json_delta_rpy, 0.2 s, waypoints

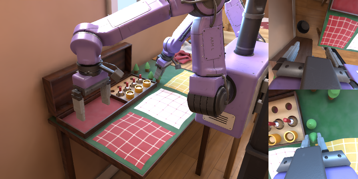R 506 -183 56, 34 0 -94, 0 -100 0, 29. L 329 476 268, 0 0 -100, 0 -100 0, 94. Base. Camera -137 888 692, 52 -69 -51, -79 -61 0

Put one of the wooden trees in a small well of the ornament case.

{"right": {"position": {"x": 0.1, "y": 0.0, "z": 13.9}, "grip": 0.28}, "left": {"position": {"x": 0.0, "y": 0.1, "z": -0.1}}}
